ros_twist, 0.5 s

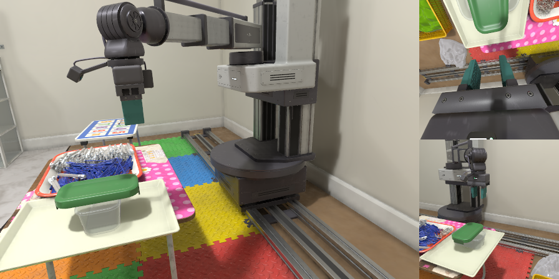R 536 499 231, -1 0 -100, 1 -100 0, 38. Camera 543 1091 345, -27 -92 -29, -95 29 -5

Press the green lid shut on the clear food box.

twist: {linear: {x: 0.156, y: -0.026, z: 0.000}, angular: {x: 0.00, y: 0.00, z: 0.00}}
gripper: {position: 0.038}
